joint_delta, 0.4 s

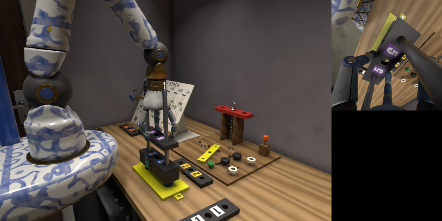R joints 10 9 -1 138 1 35 -12, 343 -53 164, -3 1 -100, 100 1 -3, 73, tips 0 -34 148, 46 29 149, -37 26 147. Torso joints 578. Base. Camera 21 -615 431, 52 81 -28, 84 -54 -3

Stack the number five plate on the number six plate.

R501592502520504385496485t500534485i497475498m500475496
